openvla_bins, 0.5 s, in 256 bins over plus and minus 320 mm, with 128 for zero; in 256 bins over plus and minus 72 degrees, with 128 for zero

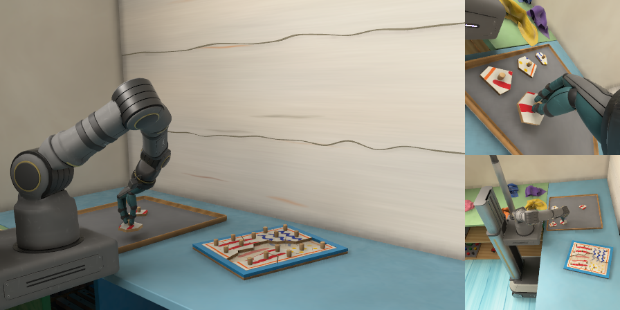R -285 179 1490, 3 99 16, -79 -7 61, 5, tips 13 30 105, 18 47 105, 4 48 105. Base. Camera 1228, -3 -99 -16

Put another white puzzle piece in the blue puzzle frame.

129 128 128 128 129 128 0 128 128 128 128 128 128 128 128 128 128 128 128
